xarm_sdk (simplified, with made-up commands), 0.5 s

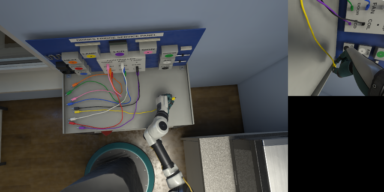R 375 -483 69, 11 -75 -65, 98 17 -3, 0, tips 15 37 124, 16 59 126, 7 44 69, -10 40 61, -21 40 55. Base. Camera 236 -290 1270, 17 -6 -98, -32 -95 0
arm.set_servo_cartesian([375.2, -483.4, 68.7, -176.9, 49.6, 102.2])
arm.set_gripper_position(0)
arm.move_thumb(14.9, 36.6, 124.1)
arm.move_index(15.6, 59.1, 126.2)
arm.move_middle(6.8, 43.8, 68.8)
arm.move_ring(-9.8, 40.5, 61.2)
arm.move_little(-21.0, 40.1, 55.2)
base.move(0.0, 0.0, 0.0)

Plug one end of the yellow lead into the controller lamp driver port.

arm.set_servo_cartesian([448.5, -416.1, 145.4, -178.5, 48.4, 130.9])
arm.move_thumb(18.4, 62.7, 113.0)
arm.move_index(20.7, 32.3, 114.2)
arm.move_middle(6.8, 43.8, 63.1)
arm.move_ring(-9.8, 41.5, 56.7)
arm.move_little(-21.0, 40.4, 52.0)
base.move(0.1, 0.0, 0.0)
